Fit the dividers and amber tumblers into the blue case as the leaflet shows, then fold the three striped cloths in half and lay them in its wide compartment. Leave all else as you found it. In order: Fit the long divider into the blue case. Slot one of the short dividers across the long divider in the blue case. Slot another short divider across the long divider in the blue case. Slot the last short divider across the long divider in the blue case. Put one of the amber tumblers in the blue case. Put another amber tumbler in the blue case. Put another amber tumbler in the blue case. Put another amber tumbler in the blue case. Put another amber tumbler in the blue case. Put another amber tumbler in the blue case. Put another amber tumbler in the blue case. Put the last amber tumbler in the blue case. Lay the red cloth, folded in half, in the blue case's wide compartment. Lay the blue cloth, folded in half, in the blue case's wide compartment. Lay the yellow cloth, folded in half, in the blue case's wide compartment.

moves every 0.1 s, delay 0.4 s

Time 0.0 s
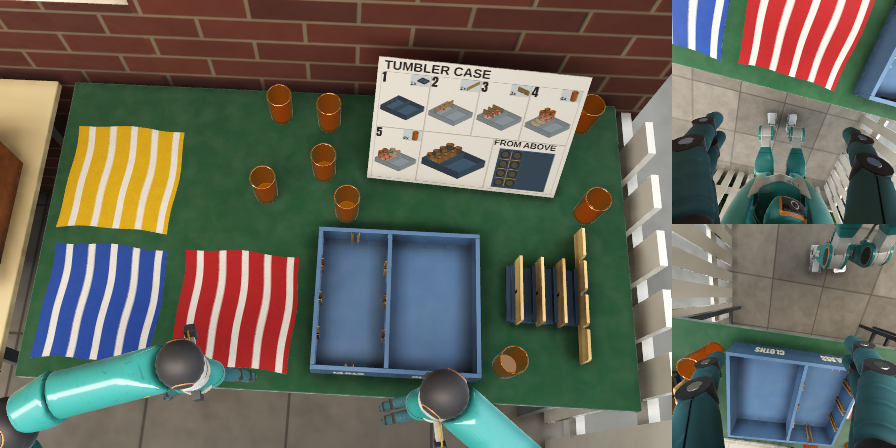C570 R536818279500600500401500485126t500425646i512574647m488574647e586786230 L438816288500600500599500514126t500575645i512426647m488426647e370778267

hold
R500497500 L500497500
R500491500e500496502 L500490500e502499502
R500483499501500500500e500490502 L500482499501500500500e503495502
R500476500e500485502 L501476499e504489501
R500475499e499482502 L500475499e504485499
R500479500e499481500 L500479500e503484498
R500484500500500500500e500482498 L500484500e502486498
R500483500e500481497 L500483500e502485498
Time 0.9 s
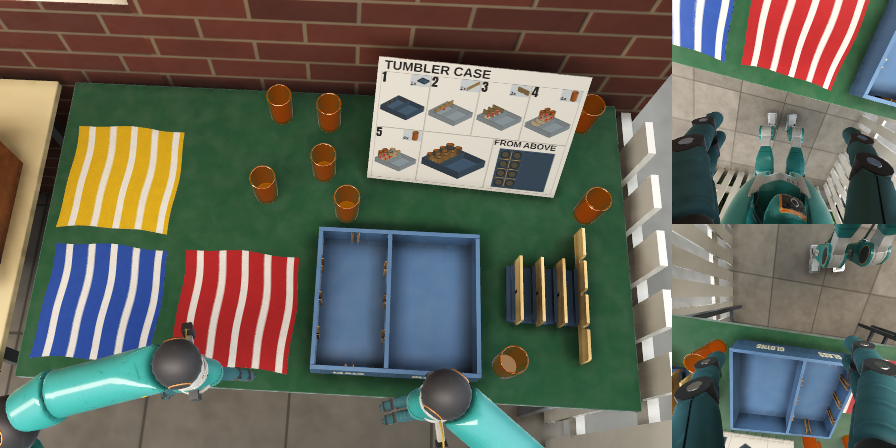C570 R536811279500600501401500485126t500425646i512574647m488574647e586782231 L439809288500600501599500514126t500575645i512426647m488426647e371775267

R500482500e500479497 L500481500501500500500e502483497
R499481500e500477496 L500481500e502482496
R499481500e499476495 L500482500e502483496
R500484500e499477495 L500485500e502485496
R500489500e500477494 L500489501499500500500e502488496
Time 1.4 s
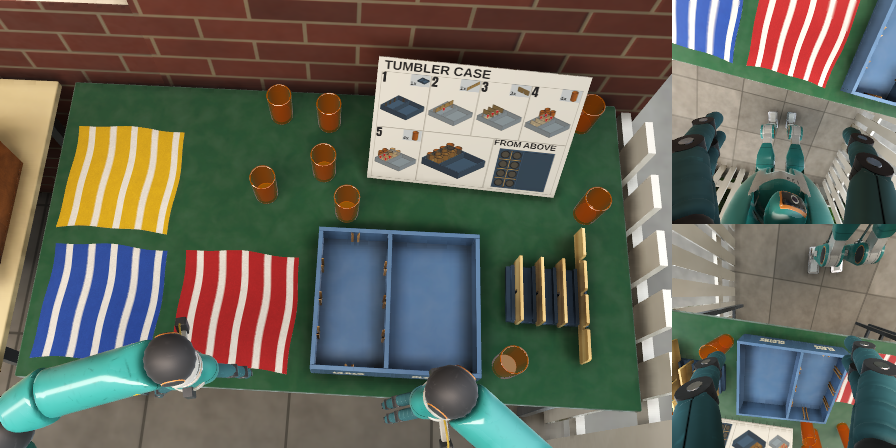C570 R536799279500600502401500485126t500425646i512574647m488574647e585771230 L439796288500600502599500514126t500575645i512426647m488426647e372766266

R500495501499500500500e500478494 L500496501e501492497
R500501502 L500502501499500500500
hold
hold
hold
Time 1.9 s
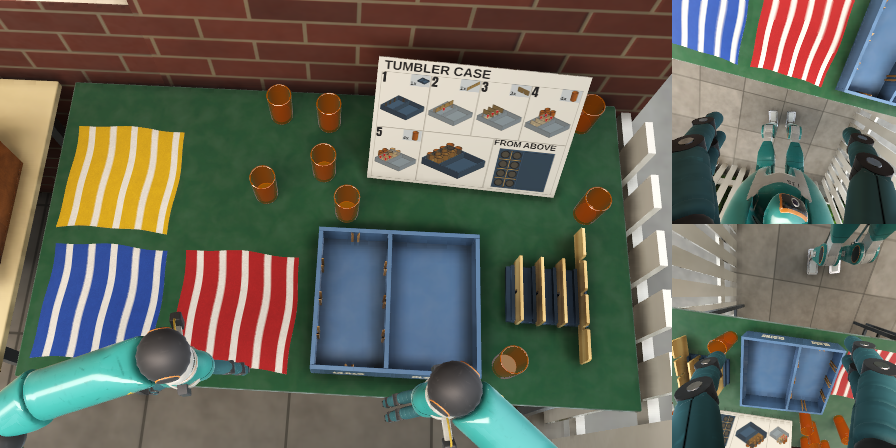C570 R536793279500600501401500485126t500425646i512574647m488574647e585758228 L439790288500600501599500514126t500575645i512426647m488426647e373758264

hold
B500499500
B501497500
B501494501
B502491501
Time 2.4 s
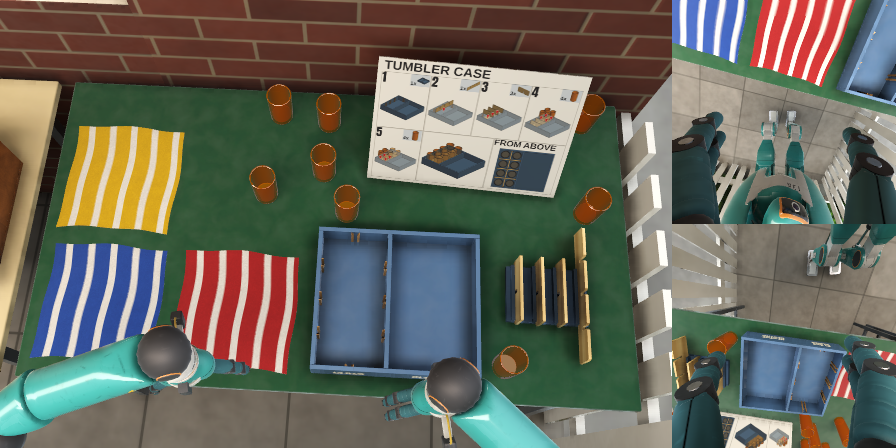C570 R536794280500600500401500485126t500425646i512574647m488574647e585758228 L439791288500600500599500514126t500575645i512426647m488426647e373759264

B503488501
B504485502
B504483502
B504480502
B505477503
